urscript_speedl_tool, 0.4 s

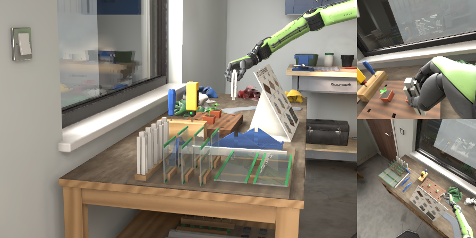R 254 247 2220, -22 66 -72, -95 0 30, 20, tips 15 28 124, 24 62 125, 6 63 125, -10 43 55. Base. Camera 451, 0 19 98, 100 0 0

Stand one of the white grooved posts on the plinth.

speedl(in_tool([-0.074, 0.001, 0.067, 0.00, 0.00, 0.00]), a=5)
rq_move(242)
set_thumb([0.000, 0.000, 0.000])
set_index([0.000, 0.000, 0.000])
set_middle([0.000, 0.000, 0.000])
set_ring([0.000, 0.000, 0.000])
set_base([0.000, 0.000, 0.000])
